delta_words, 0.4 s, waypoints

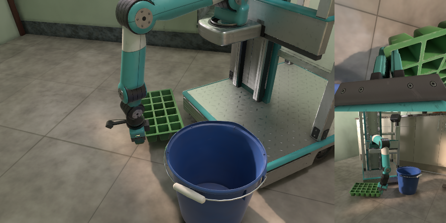R -147 708 815, 0 97 25, -16 -24 96, 7. Camera 803, -3 58 81, 100 5 0

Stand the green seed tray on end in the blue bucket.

R right 43 up 124 near 68 tipnear 12 ccw 7 tipright 8 close 2
